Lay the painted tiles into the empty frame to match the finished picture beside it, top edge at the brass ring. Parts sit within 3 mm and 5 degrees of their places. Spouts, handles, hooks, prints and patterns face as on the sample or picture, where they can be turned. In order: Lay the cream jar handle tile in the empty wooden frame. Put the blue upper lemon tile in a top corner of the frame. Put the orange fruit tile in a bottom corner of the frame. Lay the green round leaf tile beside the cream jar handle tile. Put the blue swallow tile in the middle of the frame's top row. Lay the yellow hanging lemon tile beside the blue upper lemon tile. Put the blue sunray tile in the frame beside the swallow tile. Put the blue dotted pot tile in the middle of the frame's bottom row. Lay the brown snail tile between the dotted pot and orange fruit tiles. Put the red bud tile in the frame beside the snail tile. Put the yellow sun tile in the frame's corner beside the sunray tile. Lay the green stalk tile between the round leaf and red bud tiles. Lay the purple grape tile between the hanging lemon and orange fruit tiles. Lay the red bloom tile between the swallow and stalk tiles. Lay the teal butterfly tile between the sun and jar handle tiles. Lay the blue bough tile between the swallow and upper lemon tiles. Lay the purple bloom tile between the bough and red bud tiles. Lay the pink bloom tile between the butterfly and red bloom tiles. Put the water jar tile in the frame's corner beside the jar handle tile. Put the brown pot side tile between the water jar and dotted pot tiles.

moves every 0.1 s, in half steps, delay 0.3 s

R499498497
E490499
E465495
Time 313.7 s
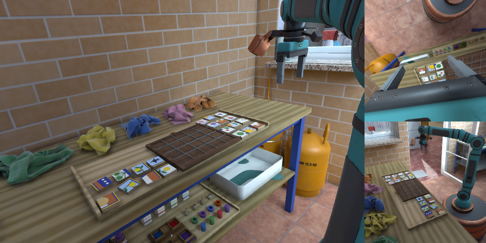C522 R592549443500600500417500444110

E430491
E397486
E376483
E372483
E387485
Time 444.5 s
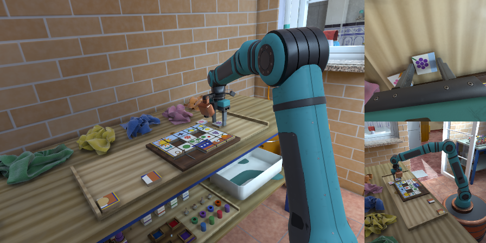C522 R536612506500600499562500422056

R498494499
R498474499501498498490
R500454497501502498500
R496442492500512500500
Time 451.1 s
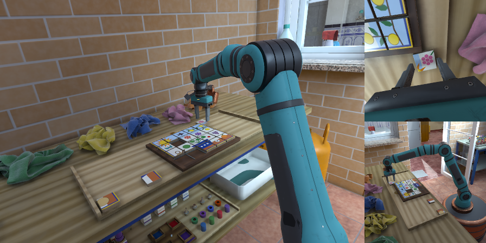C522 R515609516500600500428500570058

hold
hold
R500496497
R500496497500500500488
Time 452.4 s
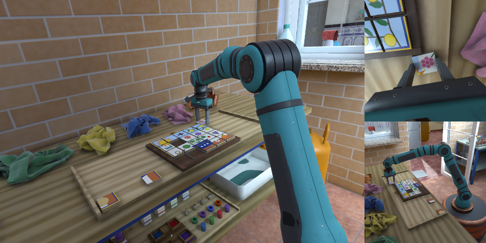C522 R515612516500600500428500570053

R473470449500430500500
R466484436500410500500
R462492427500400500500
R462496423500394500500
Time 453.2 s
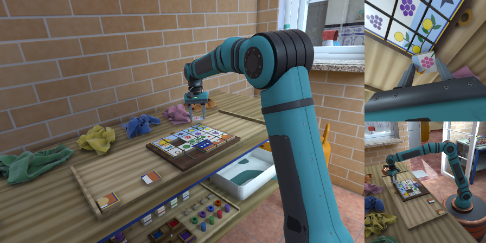C522 R509601503500600500401500513053

R461496424500392500500
R461498424500392500500
R461496422500392500500
R459496423498392501500
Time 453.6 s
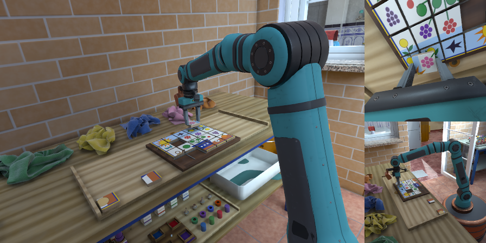C522 R501601488500600500418500442053

R460496424498392501500
R460498424498392501500
R462500424500394500500
R464504431500404500500
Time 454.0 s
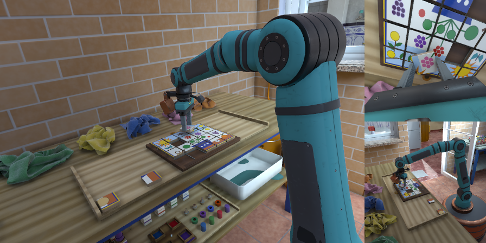C522 R494601475500600501471501404053

R471510441500416500500
R478514454498436499500
R485516468499454502500
R491512480499476502500
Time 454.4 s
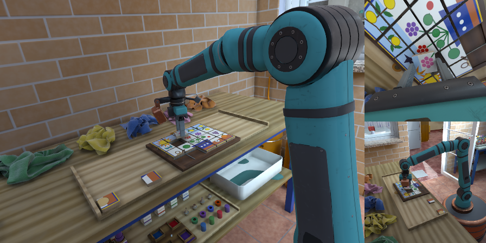C522 R487602462500600501534500406053

hold
R500498497500498500500
hold
hold
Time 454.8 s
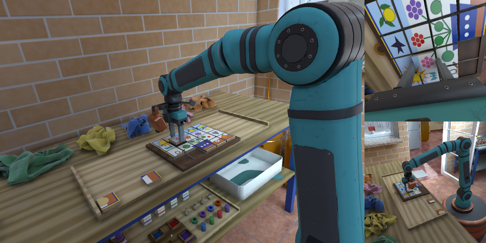C522 R484605456500600500562500422053

hold
hold
R503496500
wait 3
R501502498
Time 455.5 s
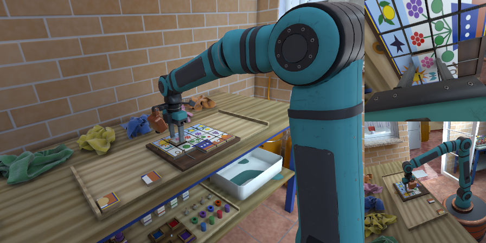C522 R484605455500600500563500422053

R501506498
R501510498
R501510498
R501510498
R501510498
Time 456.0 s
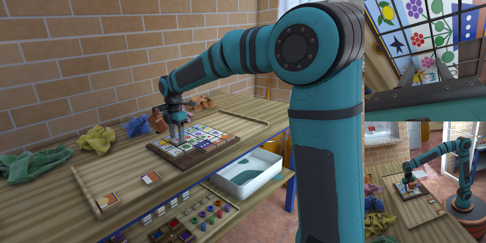C522 R484606456500600500563500422053

hold
hold
hold
hold
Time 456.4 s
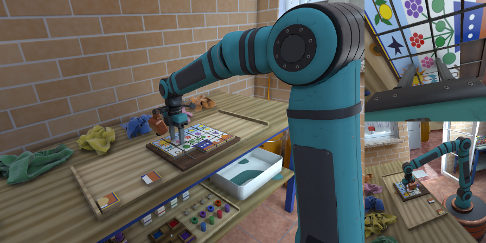C522 R484608456500600500563500422053

R501498498500500500510
R501498498500500500505
hold
hold
hold
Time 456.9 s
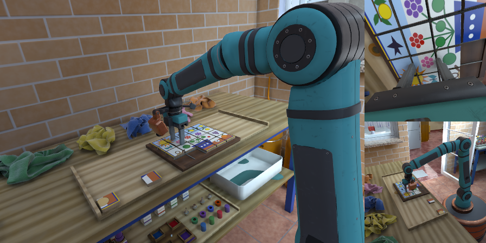C522 R484608456500600500563500422063

R501488498
R500476497
R491470485
R479472465
R461480437
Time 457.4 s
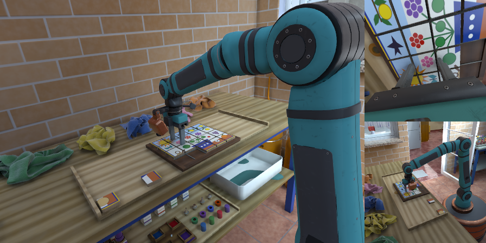C522 R484608456500600500563500422058

R447486413
R435492393
R428496380
R423496373500502500500
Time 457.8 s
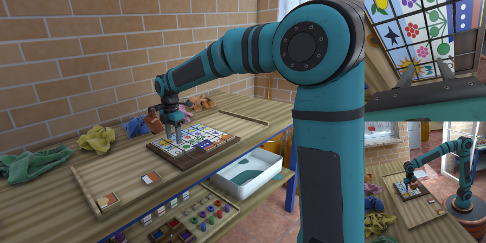C522 R480603449500600500563500422058

R419498371
R419496371
R421498371
R421498371
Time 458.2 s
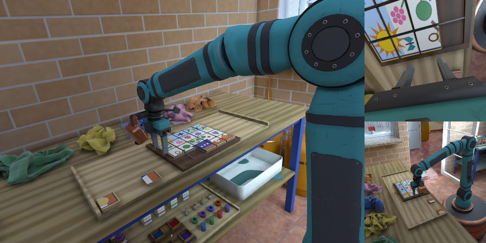C522 R467603429500600500562500422058

R421498371
R420500373
R421502374
R428508384499502502500
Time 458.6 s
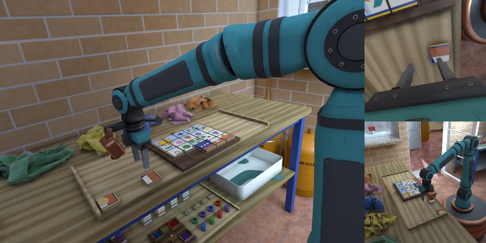C522 R453603406501600501562500422058

R439514400
R455522424
R469526445
R483518469
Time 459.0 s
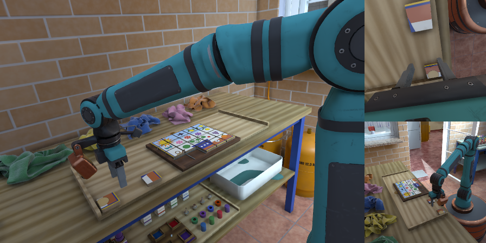C522 R439604385501600501562500421058

hold
hold
hold
hold
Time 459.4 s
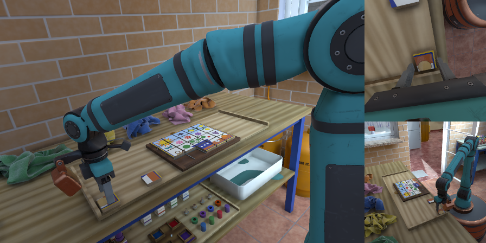C522 R434608376501600501561500421058

hold
R503498500
R504498501
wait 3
R503508500
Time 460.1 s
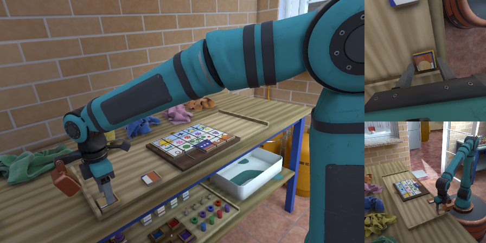C522 R434608376500600500561500421058

R503520500
R501526498
R501522498
R501512498
R503506500
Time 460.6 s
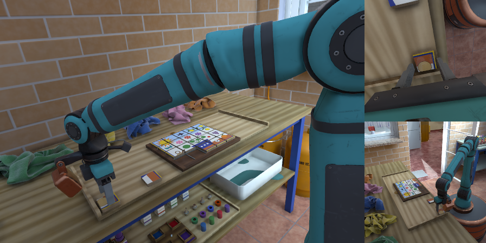C522 R434609376500600500561500421058

hold
R503498500500500500488
hold
hold
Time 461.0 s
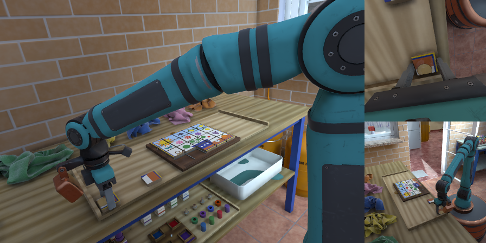C522 R434613376500600500561500421058

hold
R503494500
R503474500500500500490
R504452501
R514438511499510502500
